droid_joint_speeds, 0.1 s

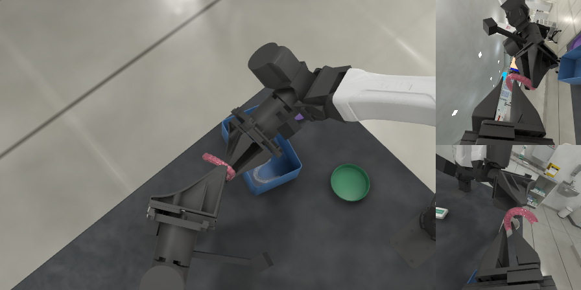R joints 22 10 121 7 24 102, 337 -4 984, -8 95 -30, 81 23 53, 12. L joints 33 -2 157 -78 73 94, 334 10 1023, 62 -76 21, 13 -16 -98, 21. Camera 155 159 1752, 28 -22 -93, -61 -79 0

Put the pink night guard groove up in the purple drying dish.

[0.00, 0.00, 0.00, 0.02, 0.00, -0.03, 0.97, -0.01, 0.00, 0.00, 0.00, -0.01, 0.00, 0.67]
